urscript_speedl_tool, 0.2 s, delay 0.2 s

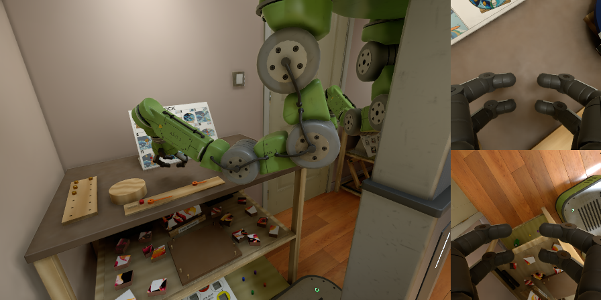R 507 363 1004, 0 100 0, 1 0 -100, 30, tips 18 -23 131, 18 23 131, -18 23 131, -18 -23 131. L -212 305 722, 6 85 52, 99 0 -12, 23, tips 19 20 131, 18 -19 131, -18 -20 131, -18 19 130. Base. Camera 1211, -2 34 94, 100 5 0

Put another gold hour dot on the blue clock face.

speedl(in_tool([0.000, 0.000, 0.000, 0.00, 0.00, 0.00]), a=5) # right
rq_move(195) # right
set_thumb([0.000, 0.000, 0.000]) # right
set_index([0.000, 0.000, 0.000]) # right
set_middle([0.000, 0.000, 0.000]) # right
set_ring([0.000, 0.000, 0.000]) # right
speedl(in_tool([-0.027, -0.226, -0.032, 0.48, -0.02, -0.74]), a=5) # left
rq_move(208) # left
set_thumb([0.000, 0.000, 0.000]) # left
set_index([0.000, 0.000, 0.000]) # left
set_middle([0.000, 0.000, 0.000]) # left
set_ring([0.000, 0.000, 0.000]) # left
set_base([0.000, 0.000, 0.00])
